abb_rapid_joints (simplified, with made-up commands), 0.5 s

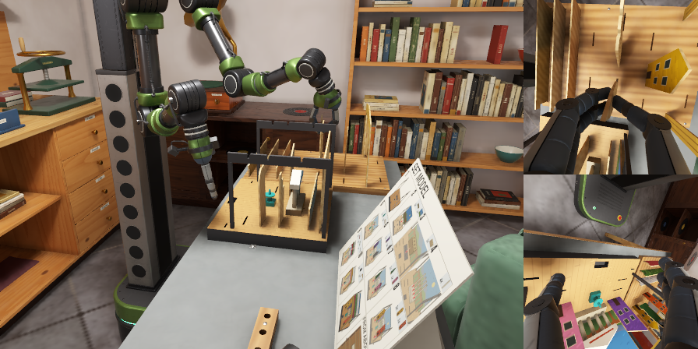R joints 48 -7 125 7 -106 -151, 315 -379 126, -1 56 -83, -35 77 53, 126, tips 0 -75 145, 12 74 146, -12 74 146. L joints -32 31 81 -28 -90 -159, 593 -17 169, -14 27 -95, 99 3 -13, 0, tips 0 8 143, 12 -6 146, -12 -6 146. Torso joints 658. Base. Camera 670 -1340 529, -20 91 -38, 98 21 0
T_ROB_R: MoveAbsJ [47.5,-7.3,125.5,7.2,-106.5,-151.4], v10, fine, tool0;
T_ROB_R: g_MoveTo 126.1;
T_ROB_R: Set_thumb [0.0,-75.2,145.2];
T_ROB_R: Set_index [11.5,73.9,146.4];
T_ROB_R: Set_middle [-11.5,73.8,146.5];
T_ROB_L: MoveAbsJ [-32.4,31.3,81.1,-28.4,-90.2,-158.6], v10, fine, tool0;
T_ROB_L: g_MoveTo 0.0;
T_ROB_L: Set_thumb [0.0,8.4,143.4];
T_ROB_L: Set_index [11.5,-6.2,145.8];
T_ROB_L: Set_middle [-11.5,-6.1,146.0];
Set_torso [657.7];
Set_base [0.0,0.0,0.0];

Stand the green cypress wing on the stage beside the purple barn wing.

T_ROB_R: Set_index [11.5,73.9,146.5];
T_ROB_R: Set_middle [-11.5,73.6,146.5];
T_ROB_L: MoveAbsJ [-37.8,38.7,90.6,-30.8,-103.9,-165.8], v300, fine, tool0;
T_ROB_L: Set_thumb [0.0,-15.6,129.4];
T_ROB_L: Set_index [11.5,13.4,134.9];
T_ROB_L: Set_middle [-11.5,14.8,134.5];
Set_base [0.0,0.1,0.0];
